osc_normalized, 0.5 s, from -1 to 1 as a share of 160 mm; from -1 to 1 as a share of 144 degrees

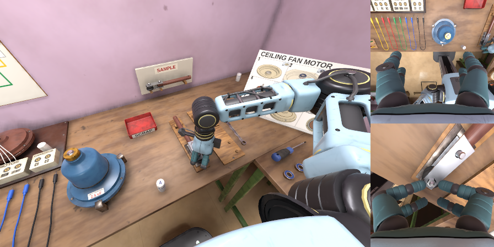R 337 -210 40, -7 -5 -100, 66 -75 -1, 18, tips 19 -17 109, 19 17 109, -19 16 109, -19 -16 109. L 412 240 459, 0 0 -100, 0 -100 0, 112, tips 19 66 131, 19 -66 131, -19 -66 131, -19 66 131. Base. Head -25 47. Camera 125 -34 515, 62 -29 -73, -42 -91 0

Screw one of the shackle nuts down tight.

[0.130, -0.007, 0.003, 0.005, -0.002, 0.436, 0.68, 0.000, 0.000, 0.000, 0.000, 0.000, 0.000, 0.000, 0.000, 0.000, 0.000, 0.000, 0.000, 0.000, 0.000, 0.000, 0.000, 0.000, 0.000, -1.00, 0.000, 0.000, 0.000, 0.000, 0.000, 0.000, 0.000, 0.000, 0.000, 0.000, 0.000, 0.000, 0.000, 0.000, 0.000, 0.000, 0.000]
